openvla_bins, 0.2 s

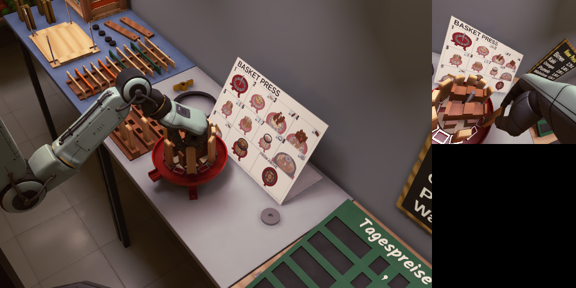R -68 4 1248, 0 69 72, 100 -6 6, 10, tips 20 35 148, 21 75 150, 8 54 75, -13 52 67. Base. Camera 1103, 0 -70 -72

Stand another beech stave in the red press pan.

128 126 130 126 130 129 0 128 128 128 128 128 128 128 128 128 128 128 128 128 128 128
